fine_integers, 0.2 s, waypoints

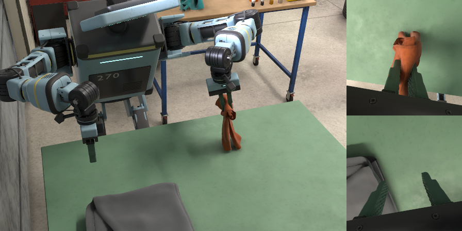R 598 -194 164, 9 -1 -100, -99 6 -9, 61. L 514 312 183, 5 20 -98, -23 -95 -21, 14. Base. Camera 1702 -267 1091, -77 24 -59, 30 95 0
59771,-19423,16408,-21050,22457,-1061,6093,51421,31165,18294,-29099,3520,-382,1418,0,0,0

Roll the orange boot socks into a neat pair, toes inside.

59761,-19410,16370,-21049,22456,-1056,6093,50992,29194,17943,-29096,3523,-365,939,-6,3,0
